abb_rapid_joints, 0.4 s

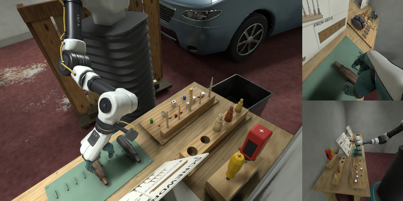R joints 10 37 74 1 -97 96, 341 -602 61, -8 3 -100, -31 -95 0, 33, tips 15 14 124, 15 80 126, 6 44 74, -10 40 66, -21 39 59. Torso joints 432. Base. Camera 669 -753 598, -41 61 -68, 87 48 -9
MoveAbsJ [10.2,37.4,74.2,0.7,-96.7,95.8], vmax, fine, tool0;
g_MoveTo 32.6;
Set_thumb [15.4,14.1,124.1];
Set_index [15.5,79.8,125.6];
Set_middle [6.3,43.7,73.8];
Set_ring [-9.6,40.4,66.0];
Set_little [-21.1,39.1,59.4];
Set_torso [431.6];
Set_base [0.0,0.0,0.0];

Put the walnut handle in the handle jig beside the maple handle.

MoveAbsJ [12.6,38.7,68.1,2.1,-98.2,96.0], vmax, fine, tool0;
g_MoveTo 32.8;
Set_thumb [16.1,14.7,124.0];
Set_index [15.5,79.2,124.8];
Set_middle [6.3,43.5,73.5];
Set_ring [-9.6,40.5,66.0];
Set_little [-20.9,38.6,58.7];
Set_base [0.1,0.0,0.0];
